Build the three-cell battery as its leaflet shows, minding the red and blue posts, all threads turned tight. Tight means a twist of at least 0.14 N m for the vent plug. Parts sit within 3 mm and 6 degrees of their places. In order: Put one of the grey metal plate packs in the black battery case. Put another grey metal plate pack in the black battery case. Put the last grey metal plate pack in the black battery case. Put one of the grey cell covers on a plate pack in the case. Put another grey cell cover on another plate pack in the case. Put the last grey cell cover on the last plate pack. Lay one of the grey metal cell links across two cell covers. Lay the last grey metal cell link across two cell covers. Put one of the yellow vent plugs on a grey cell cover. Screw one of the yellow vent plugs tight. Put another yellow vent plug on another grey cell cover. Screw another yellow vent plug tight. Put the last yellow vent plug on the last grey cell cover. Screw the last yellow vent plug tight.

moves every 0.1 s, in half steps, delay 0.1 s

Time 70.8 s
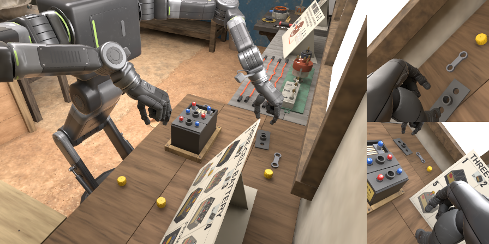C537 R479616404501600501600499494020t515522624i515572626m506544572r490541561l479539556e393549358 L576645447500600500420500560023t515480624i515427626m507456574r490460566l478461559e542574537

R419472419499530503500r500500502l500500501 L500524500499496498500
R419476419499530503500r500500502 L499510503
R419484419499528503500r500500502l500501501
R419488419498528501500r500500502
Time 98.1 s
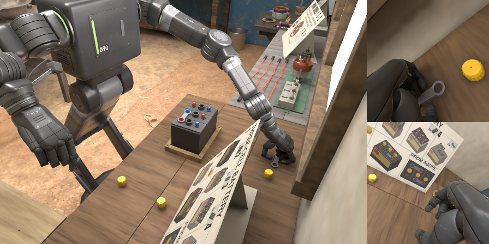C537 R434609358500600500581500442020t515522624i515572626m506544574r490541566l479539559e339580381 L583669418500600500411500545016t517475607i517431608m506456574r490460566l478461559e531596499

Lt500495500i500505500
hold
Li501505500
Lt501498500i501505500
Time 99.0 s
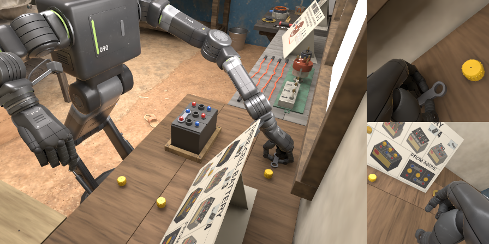C537 R434609358500600500581500442020t515522624i515572626m506544574r490541566l479539559e338580381 L583669418500600500411500545006t518468607i518439608m506456574r490460566l478461559e531596499

Lt500497497i501507497r500500497
Li501505498m500500497r500500497l501500497
Lt501495498i501505498m500500497r500500497
Lm500500497r500500497l501500498
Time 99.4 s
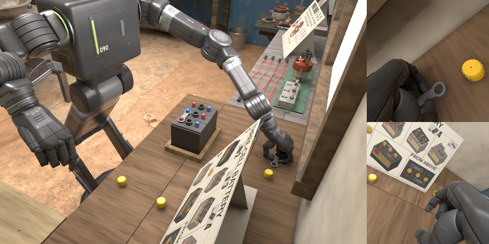C537 R434609358500600500581500442020t515522624i515572626m506544574r490541566l479539559e338580381 L583669418500600500411500545005t518468606i518441608m507456571r490460563l479461557e531596499

Lm500500497r500500497l500500498
Lm500500497r500500497l500500498
L499492503e504490500
L499480503t500496498i501506497m500500497r500499497l500499498
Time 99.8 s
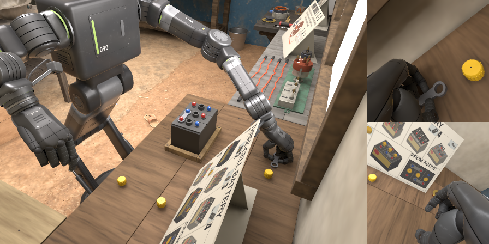C537 R434609358500600500581500442020t515522624i515572626m506544574r490541566l479539559e338580381 L583669418500600500411500545004t518467606i518441608m507456568r490460560l479461555e531596499

L497462502
L490448506m500500497l500499498
L475430513
L462414522m500499498r499499499l500499499
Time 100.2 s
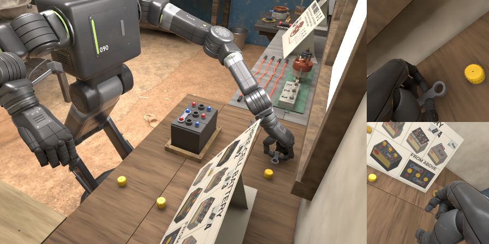C537 R434609358500600500581500442020t515522624i515572626m506544574r490541566l479539559e338580381 L582663418500600500411500545004t518467606i518441608m507456564r490459557l479460552e534592501

L450406525e528454551
L445404528e524450549
L438408530r500498499e519452545
L431416533
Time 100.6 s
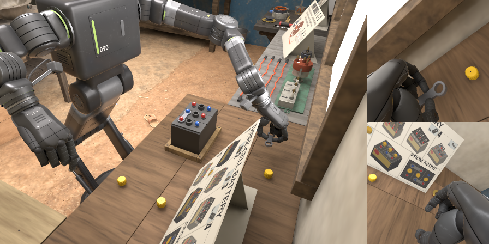C537 R434609358500600500581500442020t515522624i515572626m506544574r490541566l479539559e338580381 L573645423501600500410501545005t518467606i518441608m507455562r490459557l478459551e539584512

L422432538
L412448544
L404464547e507482536
L400482547
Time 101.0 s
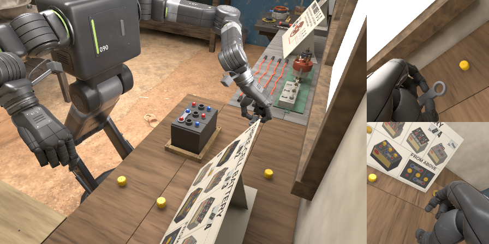C537 R434609358500600500581500442020t515522624i515572626m506544574r490541566l479539559e338580381 L560632428501600499410501545005t518467606i518441608m507455562r490457556l478459551e542578521

L398494549
L398498549
L400500547e500508507
L406504546e499508498
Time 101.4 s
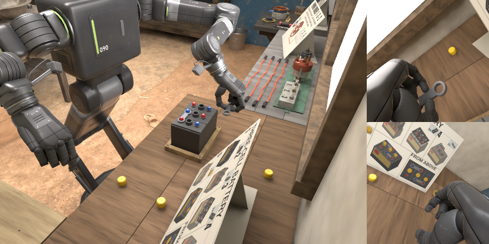C537 R434609358500600500581500442020t515522624i515572626m506544574r490541566l479539559e338580381 L537629439501600499410501545005t518467606i518441608m507455562r490457556l478459551e542578525

L424514537e498510494
L455528522
L482528509
hold
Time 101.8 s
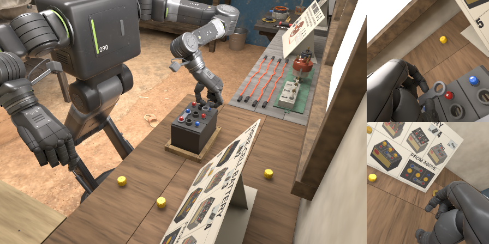C537 R434609358500600500581500442020t515522624i515572626m506544574r490541566l479539559e338580381 L523630446501600499411501545005t518467606i518441608m507455562r490457556l478459551e542580525

L501504502
hold
hold
hold
hold
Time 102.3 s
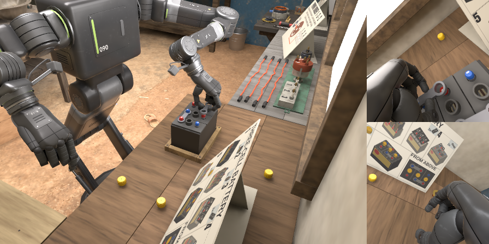C537 R434609358500600500581500442020t515522624i515572626m506544574r490541566l479539559e338580381 L521634446500600500411500545005t518467606i518441608m507455562r490457556l478459551e541581525

L503498501
hold
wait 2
L503506501500504500500
L503516501500508500500
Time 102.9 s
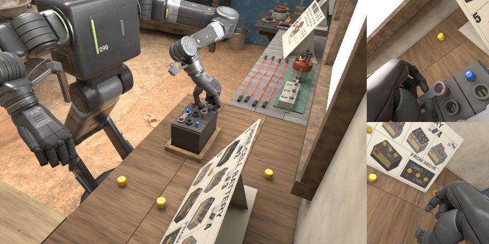C537 R434609358500600500581500442020t515522624i515572626m506544574r490541566l479539559e338580381 L522634446500600500411500545005t518467606i518441608m507455562r490457556l478459551e541581525

L501522502500508500500
L501522502
L501520502
L501516502
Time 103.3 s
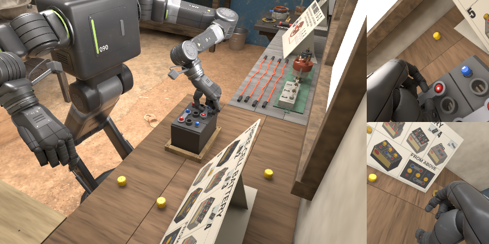C537 R434609358500600500581500442020t515522624i515572626m506544574r490541566l479539559e338580381 L522638446500600500413500549005t518467606i518441608m507455562r490457556l478459551e541583526

L501510502
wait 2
Lt499497499i501505498
Lt499499499i500502499
Lt500501500i500499500
Lt500502500
Lt500503500i500498500
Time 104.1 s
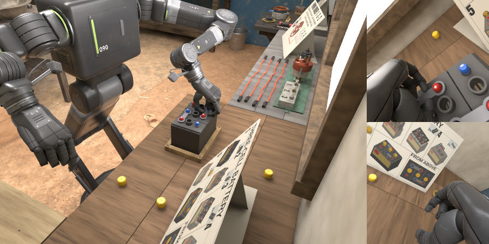C537 R434609358500600500581500442020t515522624i515572626m506544574r490541566l479539559e338580381 L522640446500600500413500549005t518467606i518440608m507455562r490457556l478459551e541584526

Lt500503501i499497500
Lt500505500i499493500m500501502r500501501l500501501
Lt499503500i499492500m500501506r500501502l501502503
Lt499503500i499493500r500502506l501502505
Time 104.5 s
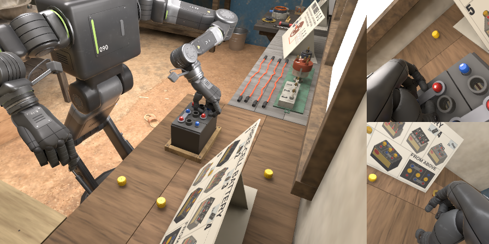C537 R434609358500600500581500442020t515522624i515572626m506544574r490541566l479539559e338580381 L522640446500600500413500549011t518472606i518437607m507455563r490457556l478459551e541584526

Lt499501500m500500506r500501504
L501496502m500500506r500501506
L501482502t500499500i500498501m500500506r500501505l500500504
L503464501t500497499i500503499m500500502r500501503l500500503
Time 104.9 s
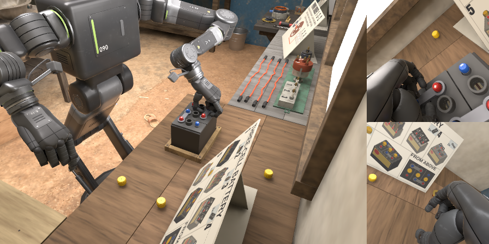C537 R434609358500600500581500442020t515522624i515572626m506544574r490541566l479539559e338580381 L522640446500600500413500549016t517474606i517430607m507456571r490459562l479461556e541584526

L503446501t501494498i501506498m500500497r500499498l500499499e506466494
L500436500t500501500i500502500m500500501r500500501l500500501
L501440502t500501501m500500502
L501452502t500503501r500500502
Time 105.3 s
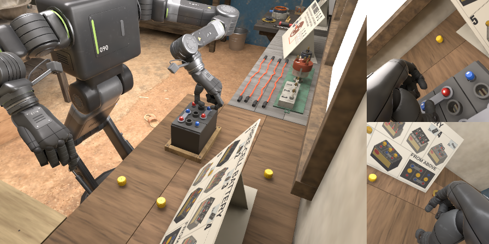C537 R434609358500600500581500442020t515522624i515572626m506544574r490541566l479539559e338580381 L522630446500600500413500548010t518470605i518434606m507456572r490459564l478461558e542579526

L502474503
L501490502t500501500
hold
hold
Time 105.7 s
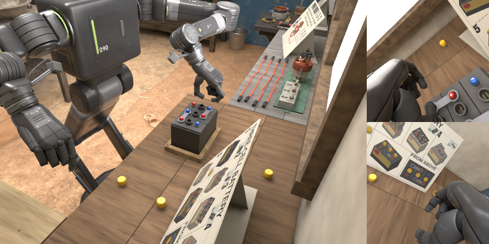C537 R434609358500600500581500442020t515522624i515572626m506544574r490541566l479539559e338580381 L522624446500600500413500548014t518473606i517432607m507456574r490460566l478461560e542576526

Lt500501501i500499502
Lt500507509i500492511m499499510
Lt501519516i502478517m498490531
Lt498529515i505468513m499462546
Lt498528508m501441537
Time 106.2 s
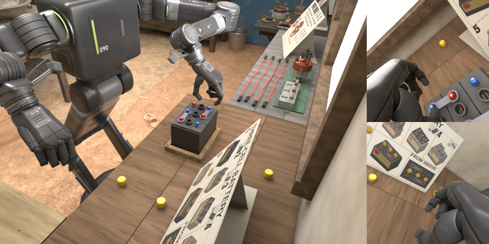C537 R434609358500600500581500442020t515522624i515572626m506544574r490541566l479539559e338580381 L522624446500600500413500549038t518486619i518415623m505452597r490460566l478461560e542576526

Lt500519501i505489500m502450517
Lt499509499m501474503
Li501498500m500491500
Lt498502500
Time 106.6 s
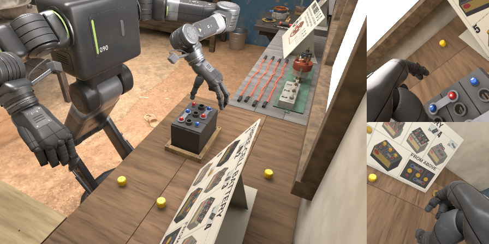C537 R434609358500600500581500442020t515522624i515572626m506544574r490541566l479539559e338580381 L522624446500600500413500549096t516511623i523397625m506396626r490460566l478461560e542576526

Li500498500
L508498495t500491501i500508501m500505500
L521498484500504500500t500487502i500512501m500511500
L534498471500508500500t500486501i500509500m500511500
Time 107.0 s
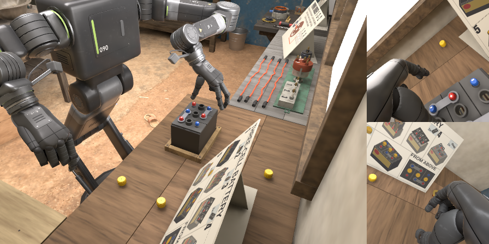C537 R434609358500600500581500442020t515522624i515572626m506544574r490541566l479539559e338580381 L523624445500600500413500549094t515508624i523402627m506397626r490460566l478461560e542576526

L544500465500512500500i501505498m500511499
L548500460500512500500i501506499m500511500
L548500460500512500500t500497499i500510500m500512500e500492488
L547498458498512501500t500492499i500512500m500512500e501490490
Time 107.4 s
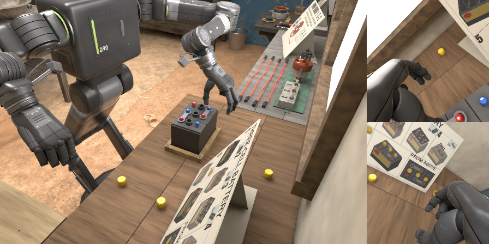C537 R434609358500600500581500442020t515522624i515572626m506544574r490541566l479539559e338580381 L531624438500600501417500555069t515496625i524412625m506412625r490459566l478461560e542576525

L547498458497512499500t500490500i500511500m500512500
L548498460497512499500t500490500i500505500m500505500
L548498460499512498500t500501500i500501500m501500500
L546500461500512500500t500496499i500503499m500502499r500500499l501500499
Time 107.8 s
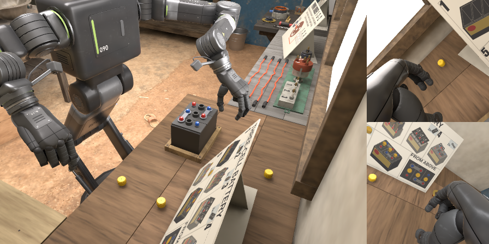C537 R434609358500600500581500441020t515522624i515572626m506544574r490541566l479539559e338580381 L540624429500600500422500562047t515485625i524423626m506424625r490459566l478461560e542575522

L546504461500512500500t500499500i500502500m500502500r500501500l501500500
L545506462497512499500t500495500i500502500
L543510463497512499500t500498500r500500501e497500476
L542514466497512499500t500493499i500503499m500503499r500499499l500500499
